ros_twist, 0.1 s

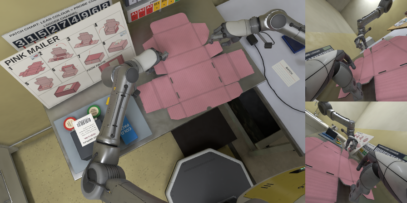R 643 -139 54, 15 43 -89, 28 85 46, 31, tips 14 16 123, 17 79 124, 7 47 80, -11 44 71. L 644 115 55, 14 -43 -89, -27 85 -46, 30, tips 14 -16 123, 17 -78 124, 7 -47 80, -11 -43 71. Base. Camera 260 298 975, 26 -10 -96, -37 -93 0

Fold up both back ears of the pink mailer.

right_twist: {linear: {x: -0.002, y: 0.063, z: 0.035}, angular: {x: 0.43, y: -0.07, z: 0.00}}
right_gripper: {position: 0.017}
right_thumb: {thumb_x: 0.001, thumb_y: 0.014, thumb_z: -0.006}
right_index: {index_x: 0.000, index_y: 0.000, index_z: 0.000}
right_middle: {middle_x: 0.000, middle_y: 0.000, middle_z: 0.000}
right_ring: {ring_x: 0.000, ring_y: 0.000, ring_z: 0.000}
left_twist: {linear: {x: 0.000, y: -0.059, z: 0.030}, angular: {x: -0.47, y: -0.14, z: 0.00}}
left_gripper: {position: 0.018}
left_thumb: {thumb_x: 0.001, thumb_y: -0.016, thumb_z: -0.005}
left_index: {index_x: 0.000, index_y: 0.000, index_z: 0.000}
left_middle: {middle_x: 0.000, middle_y: 0.000, middle_z: 0.000}
left_ring: {ring_x: 0.000, ring_y: 0.000, ring_z: 0.000}
cmd_vel: {linear: {x: 0.000, y: 0.000}, angular: {z: 0.00}}
